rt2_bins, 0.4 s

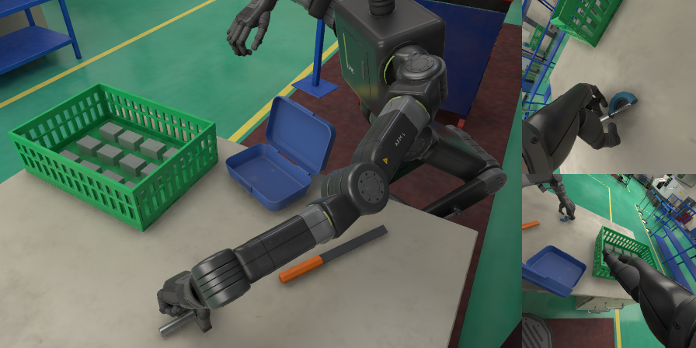R 391 -36 267, -4 12 -99, 91 42 1, 0, tips 65 95 80, 23 80 105, 4 85 111, -14 78 106, -32 69 91. L 655 494 4, 11 14 -98, -48 88 7, 20, tips 17 -22 107, 17 -72 108, 6 -43 74, -10 -40 66, -21 -39 60. Camera 628 934 727, -18 -73 -66, -97 25 0

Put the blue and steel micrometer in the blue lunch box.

0 128 128 128 128 128 128 255 128 128 128 128 128 128 128 128 128 128 128 128 128 128 128 128 128 124 128 128 128 213 128 125 127 128 131 128 128 128 128 128 128 128 128 128 128
